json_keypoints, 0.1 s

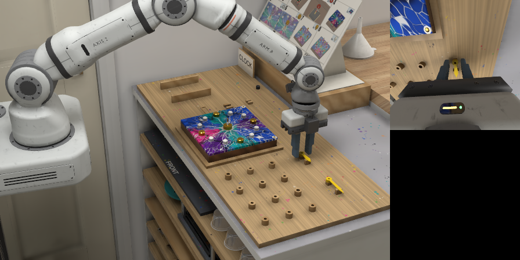R 712 -159 39, -1 0 -100, 99 15 -1, 28. Base. Camera 115 -1494 952, 20 84 -51, 97 -24 -2
{"arm": {"points": [712.6, -159.1, 158.6, 688.3, -162.4, 38.7, 735.3, -155.0, 38.4]}, "base": [0.0, 0.0, 0.000]}

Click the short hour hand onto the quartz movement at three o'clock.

{"arm": {"points": [712.9, -159.2, 158.2, 702.2, -160.3, 38.3, 721.9, -157.2, 38.2]}, "base": [0.1, 0.0, 0.000]}
